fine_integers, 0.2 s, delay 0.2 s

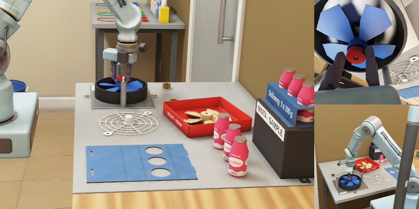R 464 245 70, -1 0 -100, 88 -48 -1, 39. Base. Camera 319 -1387 572, 14 93 -34, 99 -14 4
46389,24496,6956,-26997,-15925,93,3902,0,0,0

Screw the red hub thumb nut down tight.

46753,25650,6938,-20013,-24108,99,3902,-1,-11,1
